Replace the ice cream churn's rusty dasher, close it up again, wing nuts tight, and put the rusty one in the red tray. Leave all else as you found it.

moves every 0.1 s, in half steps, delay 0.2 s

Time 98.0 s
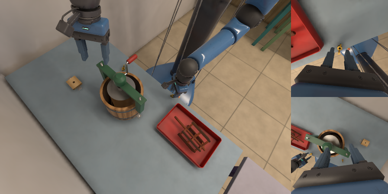C565 R461597330492596472401496517061e502573410 L549674338500600500480500598033e609590384

R429560541470504508500
R444572549476504505494
R462582554484502503500
R482588558493502501494
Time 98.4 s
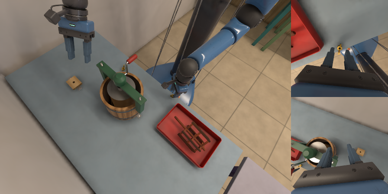C565 R444607337485585449402495520048e502581426 L549674338500600500480500598033e609590384

R499588562502502499500
R517588565509502498500
R531586566516502494500
R545584567523502493500
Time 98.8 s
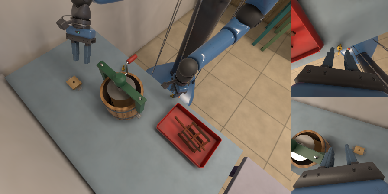C565 R439626350484581444402495522036e507586437 L549674338500600500480500598033e609590384

R555578566527502492500
R563574562530502492497
R568570560533500489500
R573568559535500488500
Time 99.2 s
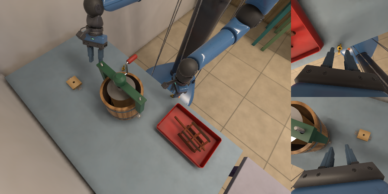C565 R448645364487589457403497522036e514588444 L549674338500600500480500598033e609590384

R577566557538502488500
R573564550536502490500
R568564544533500489500
R550556533525500492500
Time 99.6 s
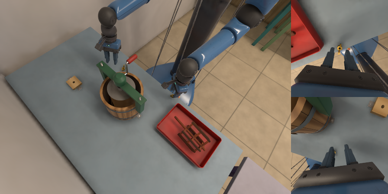C565 R464660377495598482403499523033e520589447 L549674338500600500480500598033e609590384

R524544516
R507528505
R502510499502500499500
hold
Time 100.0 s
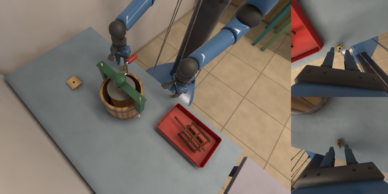C565 R475672384500600500403500523033e520589446 L549674338500600500480500598033e609590384

hold
hold
hold
R499514498498500501500 L501514502
R497530497 L503530503
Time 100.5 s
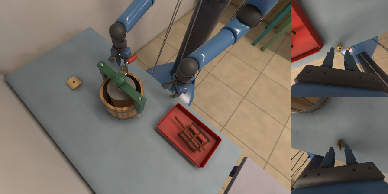C565 R475674384501600501403500523033e519589445 L549674338500600500480500598033e609590384

R497536497498502501500 L501534502
R499532498 L500530500
R500518500 L500520500
hold
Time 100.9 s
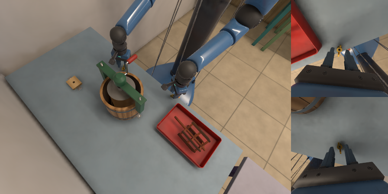C565 R475679384500600500403500524033e518589443 L550679338500600500480500598033e608590384

hold
R501500502500500500467 L501498502500500500467
hold
hold
